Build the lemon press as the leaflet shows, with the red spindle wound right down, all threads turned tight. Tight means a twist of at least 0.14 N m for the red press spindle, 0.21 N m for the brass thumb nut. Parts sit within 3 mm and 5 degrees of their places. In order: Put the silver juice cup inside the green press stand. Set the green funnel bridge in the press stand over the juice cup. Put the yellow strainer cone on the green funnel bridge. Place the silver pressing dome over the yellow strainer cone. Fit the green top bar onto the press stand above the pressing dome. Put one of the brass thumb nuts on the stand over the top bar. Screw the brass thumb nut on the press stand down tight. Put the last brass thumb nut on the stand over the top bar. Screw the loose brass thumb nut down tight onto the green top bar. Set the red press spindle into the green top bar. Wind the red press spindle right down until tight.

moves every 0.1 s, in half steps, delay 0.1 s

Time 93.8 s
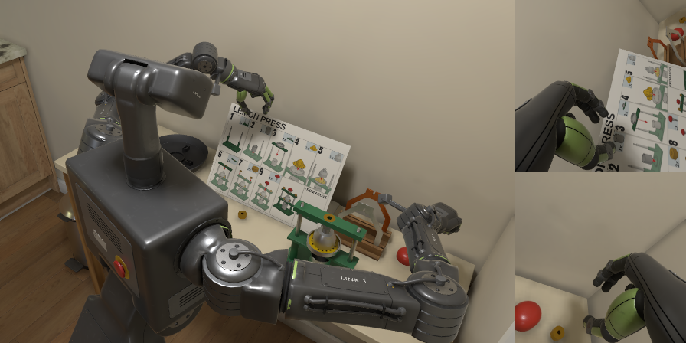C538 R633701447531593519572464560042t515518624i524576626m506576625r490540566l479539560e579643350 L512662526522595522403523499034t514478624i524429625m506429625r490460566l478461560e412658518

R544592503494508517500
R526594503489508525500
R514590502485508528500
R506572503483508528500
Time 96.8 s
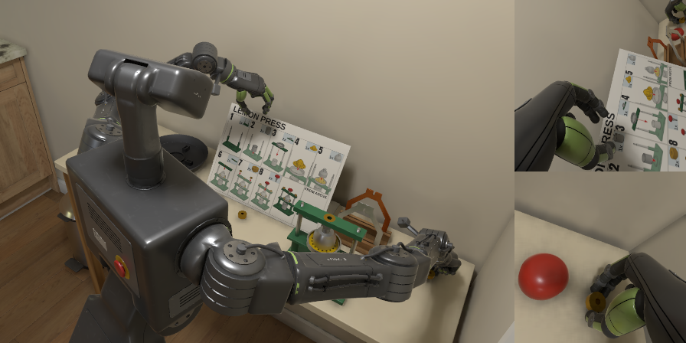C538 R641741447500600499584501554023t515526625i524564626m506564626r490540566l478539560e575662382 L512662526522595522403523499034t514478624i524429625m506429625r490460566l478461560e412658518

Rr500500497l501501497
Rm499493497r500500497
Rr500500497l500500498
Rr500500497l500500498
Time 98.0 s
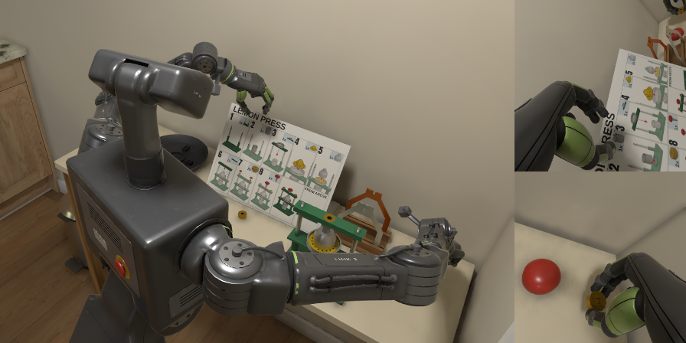C538 R636726443500600499584500554021t515528624i524564625m506564625r490541557l478541552e579648369 L512662526522595522403523499034t514478624i524429625m506429625r490460566l478461560e412658518

R456432465500494496500e499456437
R461446473503490488500t501517495r500501499
R470462482509484479500
R473472487511480475500
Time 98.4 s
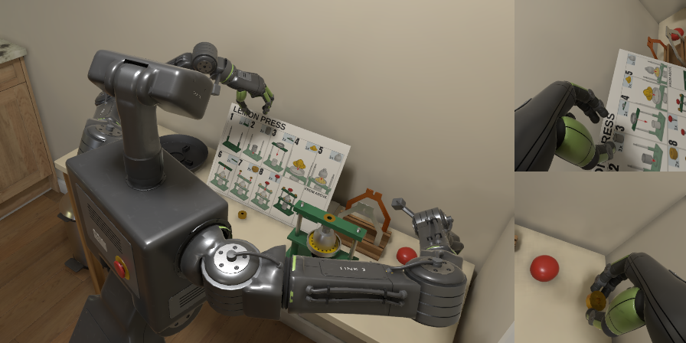C538 R628712436505600501582496557021t515528624i524564625m506564625r490542556l478542551e579639354 L512662526522595522403523499034t514478624i524429625m506429625r490460566l478461560e412658518

R475474489511476475500
R471472489511474475500
R467468490507472479500
R465464492502468482500
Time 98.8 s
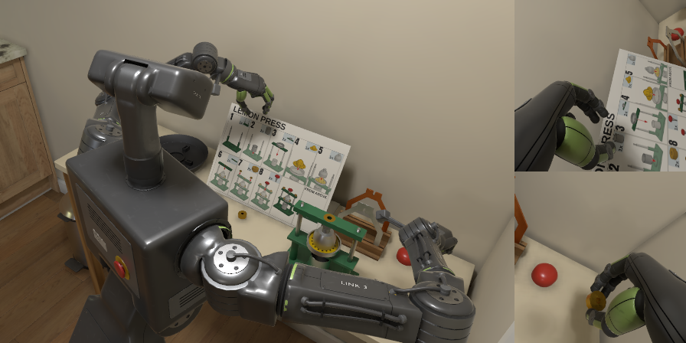C538 R623706434522597511569476569021t515528624i524564625m506564625r490543556l478542551e577640341 L512662526522595522403523499034t514478624i524429625m506429625r490460566l478461560e412658518

R464460494500466486500
R462462496495464491500
R460460499491464495500
R460460501490464497500
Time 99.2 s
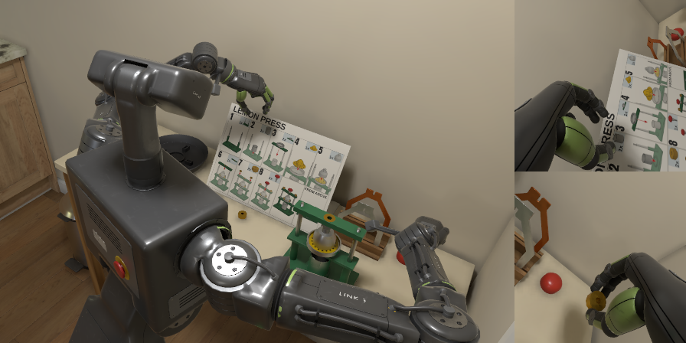C538 R616699433529594517547470583021t515528624i524564625m506564625r490543556l478542551e574638333 L512662525522595522403523499034t514478624i524429625m506429625r490460566l478461560e412658518

R457460503490464497500
R459462505491464495500e495480493
R457462507491464495500e498490500
R457462509490464497500e500494502
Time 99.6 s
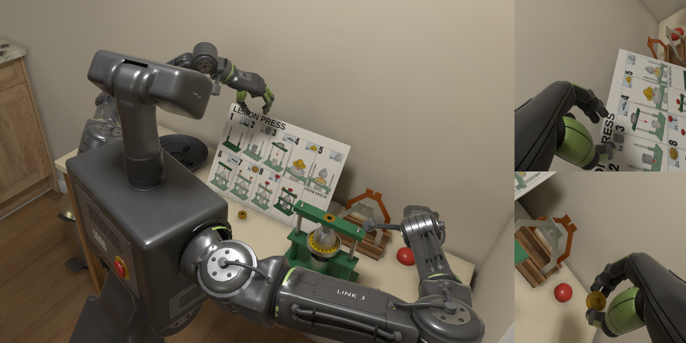C538 R608691434527595518522475594021t515528624i524564625m506564625r490543556l478542551e573632331 L512662526522595522403523499034t514478624i524429625m506429625r490460566l478461560e412658519

R457462509490464497500e501488508
R455464509488464497500
R455462509488464497500
R455462509490464497500
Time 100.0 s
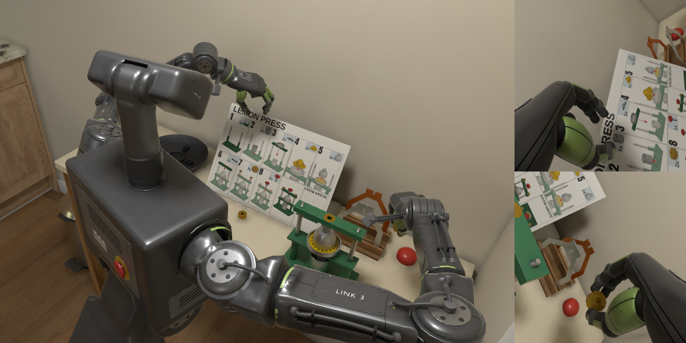C538 R599683436525595518496482598021t515528624i524564625m506564625r490543556l478542551e572630331 L512662526522595522403523499034t514478624i524429625m506429625r490460566l478461560e412658519

R457464509492466497500
R463470508494472497500
R473478505498478498500
R484486502500486498500
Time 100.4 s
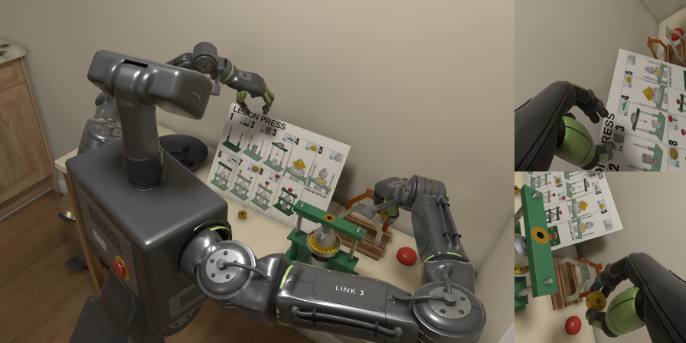C538 R590676438523596518472489595021t515528624i524564625m506564625r490543556l478542551e573628334 L512662526522595522403523499034t514478624i524429625m506429625r490460566l478461560e412658519

hold
hold
R498498498
hold
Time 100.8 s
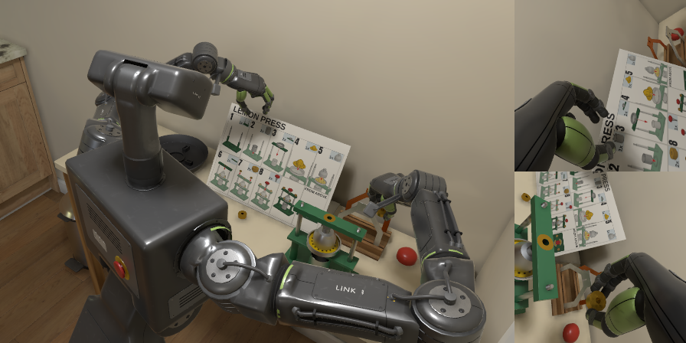C538 R588674439522595520466489593021t515528624i524564625m506564625r490543556l478542551e573628334 L512662526522595522403523499034t514478624i524429625m506429625r490460566l478461560e412658518

B496499500
B485495500
B472492500
B467490499
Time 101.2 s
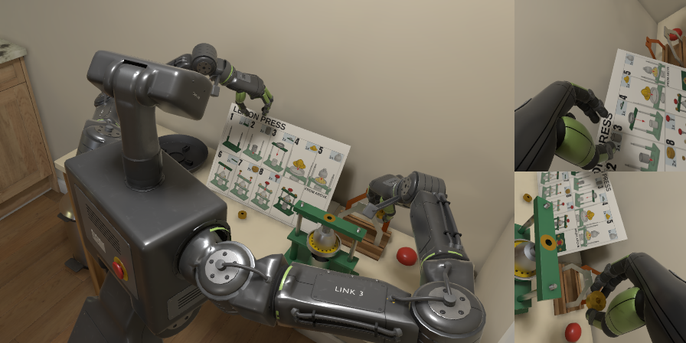C538 R587675437522596519466489593021t515528624i524564625m506564625r490543556l478542551e572628332 L511663524521595521403522498034t514478624i524429625m506429625r490460566l478461560e411658516

B473492499
Rt500517495i498491497
hold
hold
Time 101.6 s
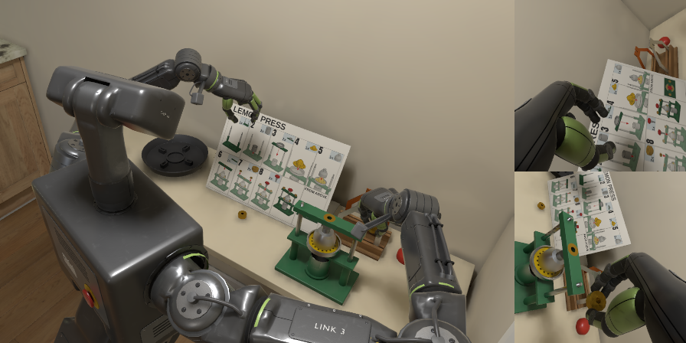C538 R579673424523595521466488593021t515528624i524564625m506564625r490543556l478542551e566628322 L503660511522595523403523499034t514478624i524429625m506429625r490460566l479461560e405658507

hold
hold
Rt500514496i499493498m500493497
Rt500512497i499494498m501494498
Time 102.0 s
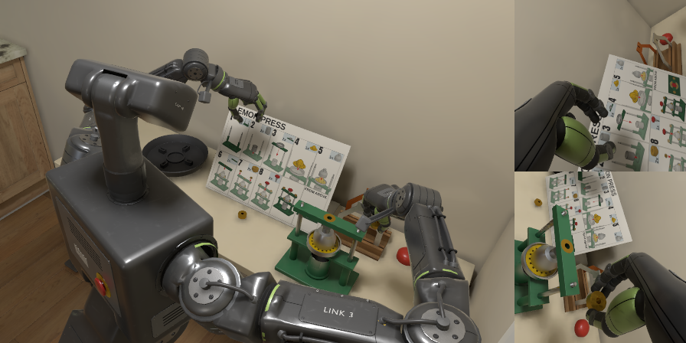C538 R582675429522596519466489593021t515528624i523564625m506564625r490543556l478542551e567628323 L506662516522595521403522499034t514478624i524429625m506429625r490460566l479461560e406658508

hold
hold
hold
R497500506498494504500t501515496i499493498m499493497
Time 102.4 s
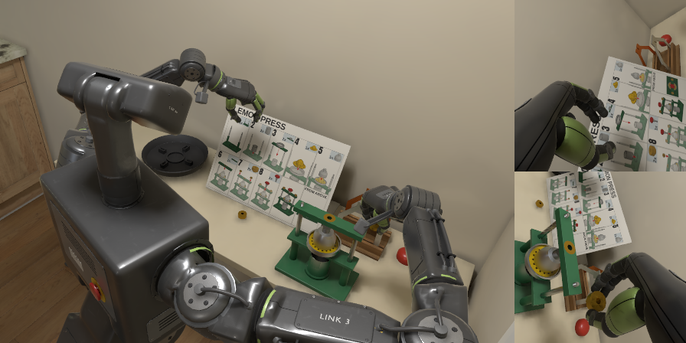C538 R581674427522595520466489593022t515528624i523564625m507564626r490543556l478542551e566628323 L505662514522595522403523499034t514478624i524429625m506429625r490460566l479461560e406658507

R491498507495488505500t501517495i499492498m499492497
R489500511491482507500t501518495 L495496495
R488502517489478511500
R489508521486476512500t501517495m500491497
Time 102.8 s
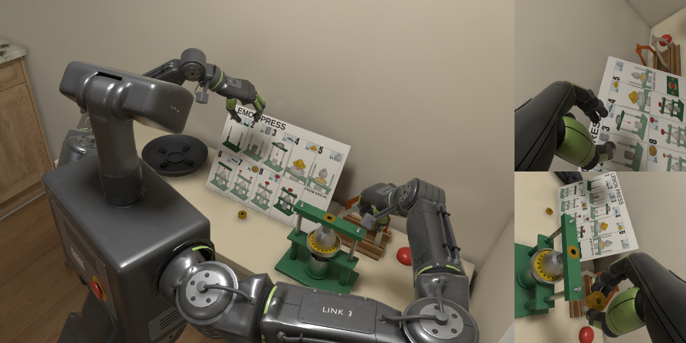C538 R580675429516597517457491590021t515528624i524564625m506564626r490543556l478542551e568628327 L505662514522595522403523499034t514478624i524429625m506429625r490460566l479461560e405658507

R489508523485474510500
R489510523485474510500
R488510519485474510500
R488512515487476509500
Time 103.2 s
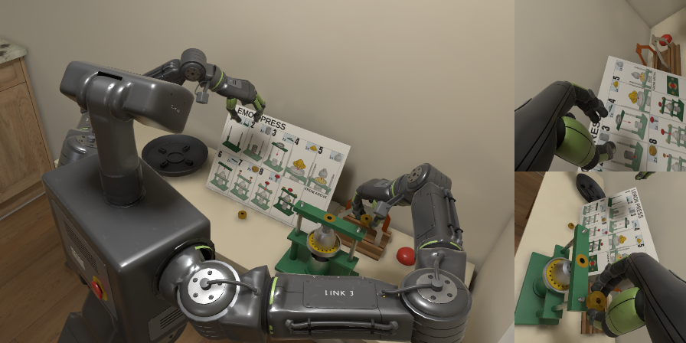C538 R578678434505600508442496581021t515528624i524564625m506564626r490543556l478542551e571628339 L505662514522595522403523499034t514478624i524429625m506429625r490460566l479461560e405658507

R491514511487478507500
R495516505489484505500e501502544
R498516502494490503500e500502530
R500510498
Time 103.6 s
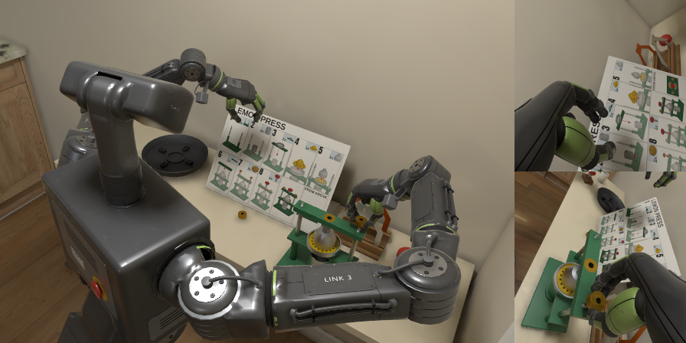C538 R576681436500600500431500572021t515528624i524564625m507564626r490543556l478542551e572629350 L505662514522595522403523499034t514478624i524429625m506429625r490460566l479461560e405658507

hold
hold
hold
R497500496
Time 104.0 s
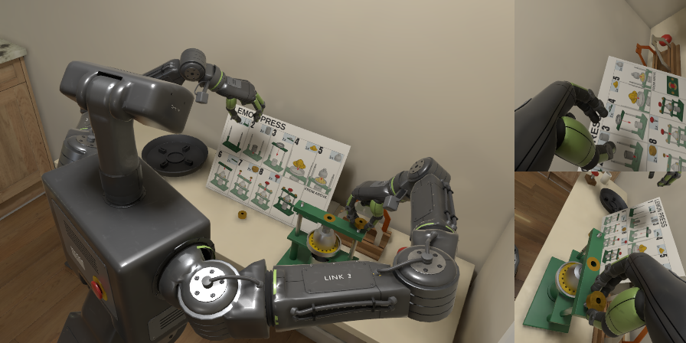C538 R576682436499600499430500571021t515528624i524564625m507564626r490543556l478542551e572630351 L505662514522595522403523499034t514478624i524429625m506429625r490460566l479461560e405658507

R497506492502500498500
R499508492
R498508496
hold
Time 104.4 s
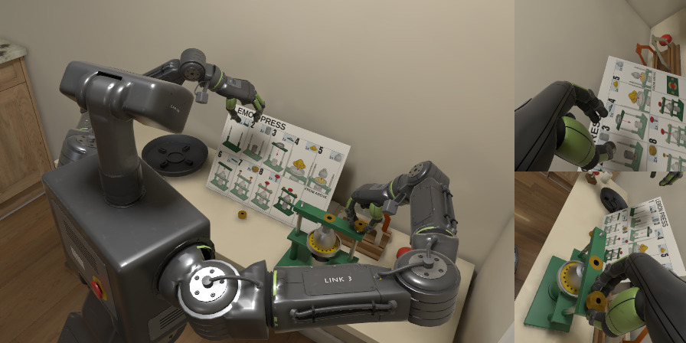C538 R576684435500600500430500571021t515528624i524564625m507564626r490543556l478542551e572630350 L505662514522595522403523499034t514478624i524429625m506429625r490460566l479461560e405658507

hold
hold
R500498500498544500500
R500498500498586500500e492470445
